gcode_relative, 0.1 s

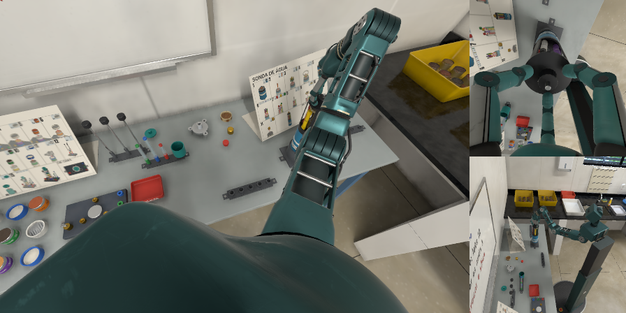R 645 183 1154, 0 0 -100, -69 -72 1, 49, tips 0 -33 152, 29 17 153, -29 17 152. Base. Head 43 57. Camera 82 48 1593, 40 37 -84, 68 -74 0

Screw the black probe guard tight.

G91 G1 X0.4 Y-0.4 Z0.1 A-0.2 B0.0 C11.6 S49.1
